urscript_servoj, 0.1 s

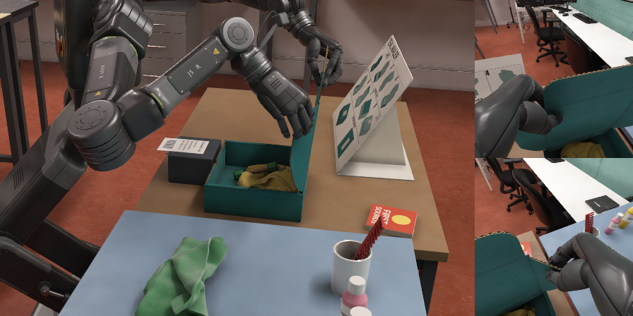R joints -41 59 64 137 52 -89 98, 321 -495 1010, 49 23 -84, 27 -96 -10, 0, tips 15 40 124, 22 52 125, 4 54 125, -13 54 122, -27 50 109. L joints 95 -10 -91 67 83 -40 64, 461 -309 1028, -30 -53 -80, -87 49 0, 0, tips 15 -38 124, 20 -50 126, 4 -51 123, -12 -51 121, -28 -49 109. Torso joints 283. Base. Camera -210 -1507 1468, 33 84 -43, 94 -35 3
servoj([-0.7178, 1.0275, 1.1244, 2.3888, 0.9016, -1.5549, 1.7163]) # right
rq_move(255) # right
set_thumb([0.015, 0.040, 0.124]) # right
set_index([0.022, 0.052, 0.125]) # right
set_middle([0.004, 0.054, 0.125]) # right
set_ring([-0.013, 0.054, 0.122]) # right
set_little([-0.027, 0.050, 0.109]) # right
servoj([1.6620, -0.1708, -1.5883, 1.1635, 1.4456, -0.6906, 1.1243]) # left
rq_move(255) # left
set_thumb([0.015, -0.038, 0.124]) # left
set_index([0.020, -0.050, 0.126]) # left
set_middle([0.004, -0.051, 0.123]) # left
set_ring([-0.012, -0.051, 0.121]) # left
set_little([-0.028, -0.049, 0.109]) # left
set_torso([0.283])
set_base([0.000, 0.000, 0.0000])

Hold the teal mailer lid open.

servoj([-0.7091, 1.0713, 1.0812, 2.4294, 0.8447, -1.6359, 1.8781]) # right
set_thumb([0.018, 0.065, 0.112]) # right
set_index([0.020, 0.041, 0.120]) # right
set_middle([0.004, 0.048, 0.122]) # right
set_ring([-0.012, 0.049, 0.119]) # right
set_little([-0.027, 0.051, 0.109]) # right
servoj([1.6644, -0.1735, -1.5909, 1.1643, 1.4406, -0.6909, 1.1354]) # left
set_thumb([0.018, -0.062, 0.113]) # left
set_index([0.020, -0.038, 0.121]) # left
set_middle([0.005, -0.047, 0.122]) # left
set_ring([-0.012, -0.050, 0.120]) # left
set_little([-0.027, -0.046, 0.108]) # left
set_base([0.000, 0.000, 0.0003])
